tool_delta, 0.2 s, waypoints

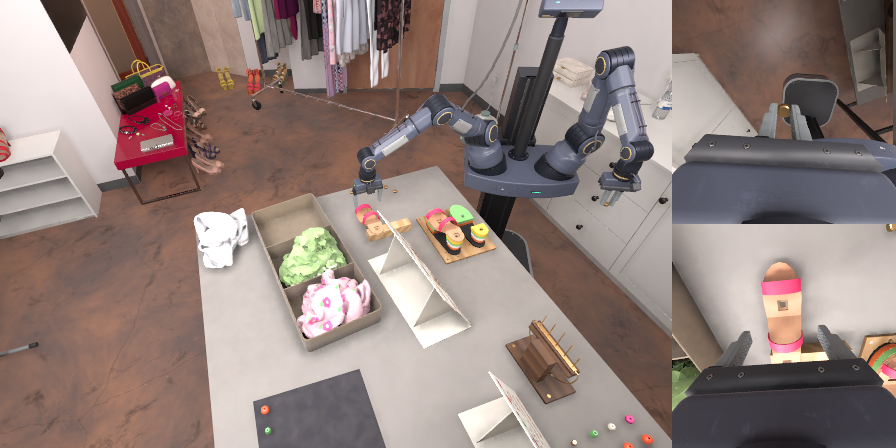R 61 1125 1231, 0 100 0, 95 0 31, 96. L 936 1036 1065, 0 100 0, -98 0 22, 18. Base. Camera 1241, -5 71 70, 100 7 0

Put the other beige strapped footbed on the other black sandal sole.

R498501512 L500500500500500500482 B500500500
